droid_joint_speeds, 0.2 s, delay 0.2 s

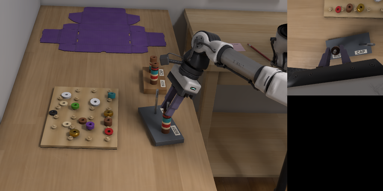R joints -96 100 75 140 95 83 -71, 599 163 102, 39 17 -91, 42 -91 1, 28. Torso joints 581. Base. Camera 570 1344 866, 7 -85 -52, -99 -12 6

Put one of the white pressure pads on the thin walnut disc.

[0.00, 0.00, 0.00, 0.00, 0.00, 0.00, 0.00, 0.68, 0.000, 0.000, 0.000, 0.00]
